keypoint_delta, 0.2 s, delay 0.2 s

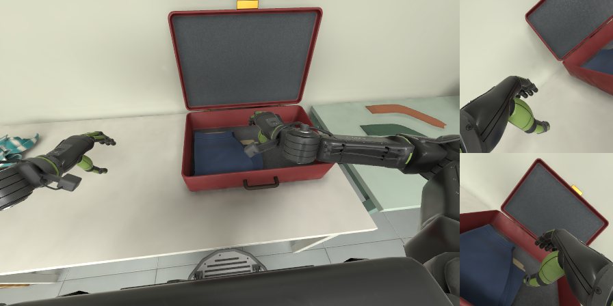R 89 399 397, -12 91 40, -24 -42 87, 72, tips 15 3 124, 21 91 125, 4 90 125, -13 91 122, -28 92 108. L -380 399 304, 4 91 41, -7 42 -91, 72, tips 15 -3 125, 21 -90 125, 4 -90 126, -13 -91 122, -28 -93 108. Base. Head -6 52. Camera 615, 0 78 62, 100 0 0

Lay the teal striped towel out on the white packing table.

R499500500502502496500498504t500500500i500500500m500500500r500499500l500501500 L499500500500502496501499504t500500500i500500500m500500500r500500500l500500500 B500566500 E501500
